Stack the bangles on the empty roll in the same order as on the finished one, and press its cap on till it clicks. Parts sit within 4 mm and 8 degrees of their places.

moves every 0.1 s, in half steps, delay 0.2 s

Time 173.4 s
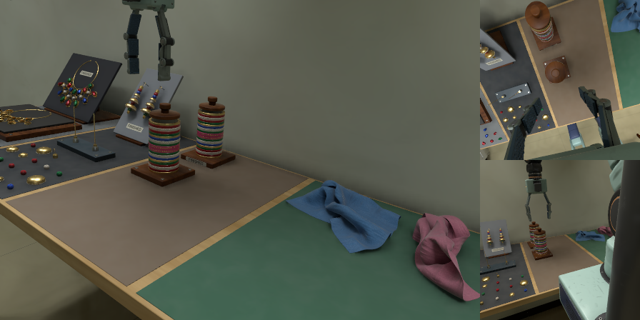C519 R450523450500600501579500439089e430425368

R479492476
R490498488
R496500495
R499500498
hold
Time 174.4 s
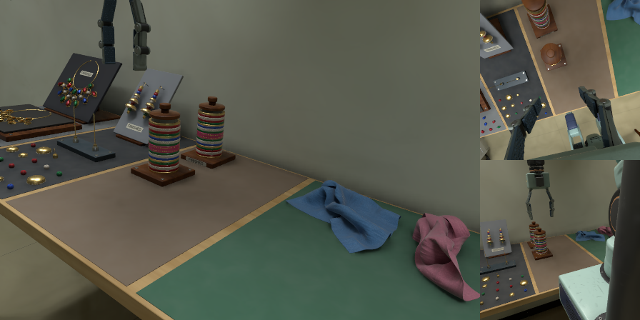C519 R442519440500600500579500439089e423418359

hold
hold
hold
hold
hold
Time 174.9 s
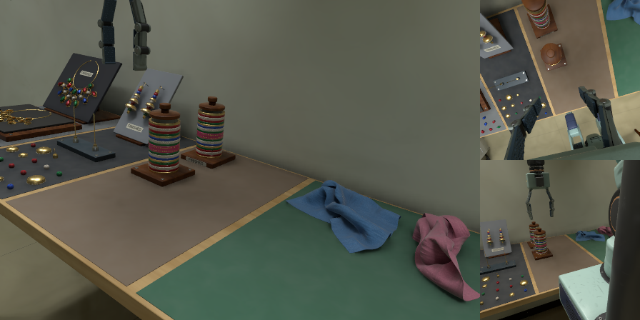C519 R442519440500600500579500439089e423418359

done
